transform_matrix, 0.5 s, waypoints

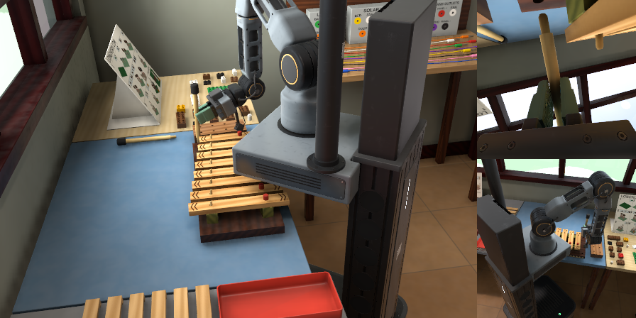R 428 -22 129, 58 74 -35, -79 62 0, 14. Base. Camera -406 1101 805, 45 -73 -52, -86 -50 -5
matrix: -0.217 -0.786 0.579 0.428 -0.268 0.619 0.738 -0.022 -0.939 0.005 -0.345 0.129; gripper: 0.014
base: 0.000 0.000 0.000

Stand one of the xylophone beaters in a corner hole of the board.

matrix: -0.224 -0.786 0.576 0.427 -0.287 0.618 0.732 -0.024 -0.931 -0.001 -0.364 0.119; gripper: 0.000
